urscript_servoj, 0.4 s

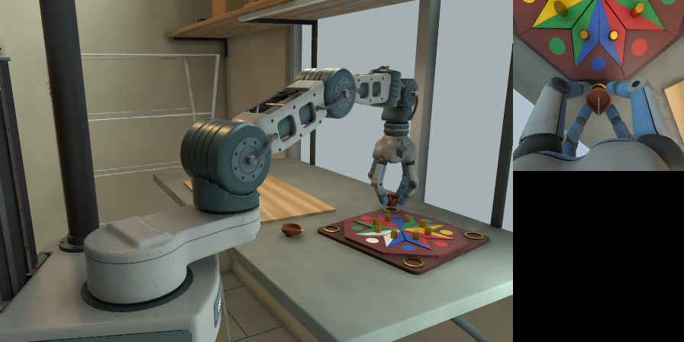R joints -35 -1 63 37 0 80 -83, 628 415 49, 0 0 -100, -49 87 0, 40, tips 0 -30 157, 30 0 157, 0 30 158, -29 0 157. Torso joints 584. Base. Camera 175 -570 368, 10 97 -23, 99 -11 -2
servoj([-0.6134, -0.0223, 1.0977, 0.6435, -0.0047, 1.4044, -1.4431])
rq_move(191)
set_thumb([0.000, -0.030, 0.157])
set_index([0.030, 0.000, 0.157])
set_middle([0.000, 0.030, 0.158])
set_ring([-0.029, 0.000, 0.157])
set_torso([0.584])
set_base([0.000, 0.000, 0.0000])

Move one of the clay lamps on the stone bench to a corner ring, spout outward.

servoj([-0.6130, -0.0215, 1.1005, 0.6510, -0.0047, 1.3918, -1.4345])
rq_move(214)
set_thumb([0.000, -0.025, 0.156])
set_index([0.023, 0.000, 0.155])
set_middle([0.000, 0.020, 0.155])
set_ring([-0.023, 0.000, 0.155])
set_base([0.000, 0.000, 0.0004])
